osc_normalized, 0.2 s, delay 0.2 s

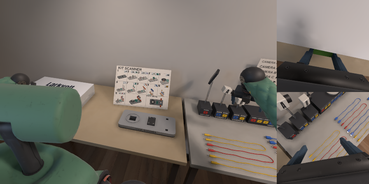R 653 -710 255, 32 -35 -88, -53 -84 14, 110. L 520 522 64, 9 0 -100, 1 -100 0, 60. Base. Camera -105 -267 679, 85 16 -50, 21 -98 6

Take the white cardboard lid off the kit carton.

[0.000, 0.000, 0.000, 0.000, 0.000, 0.000, -1.00, 0.018, -0.005, 0.112, 0.012, -0.014, 0.000, -0.04, 0.000, 0.000, 0.000]
